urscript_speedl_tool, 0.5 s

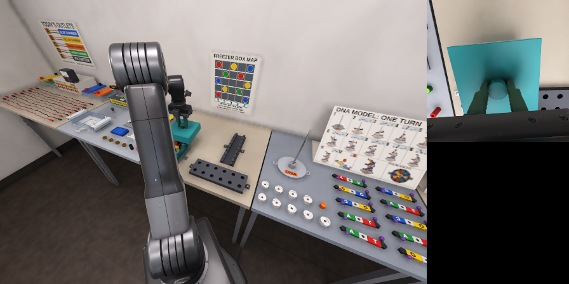R -166 495 688, 0 100 0, 94 0 -35, 31. Base. Camera 1443, 0 67 74, 100 0 0

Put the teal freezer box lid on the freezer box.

speedl(in_tool([-0.166, -0.085, 0.016, 0.01, 0.01, 0.13]), a=5)
rq_move(254)
set_base([0.000, 0.000, 0.000])
